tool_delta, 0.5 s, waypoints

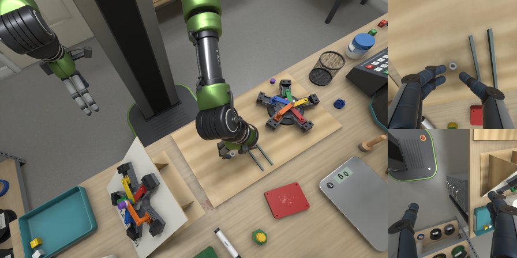R -363 507 361, 15 96 -25, 47 -29 -83, 126, tips 0 -75 146, 12 74 147, -12 74 147. L 76 645 215, -5 100 -1, 99 5 13, 24, tips 0 21 146, 12 -20 147, -12 -20 146. Base. Camera 697, -7 90 42, 100 8 0

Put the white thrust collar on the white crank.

R500500500500500500500i500500500m500500500 L501499525500500501500t500500500i500500500m500500500 B500500500
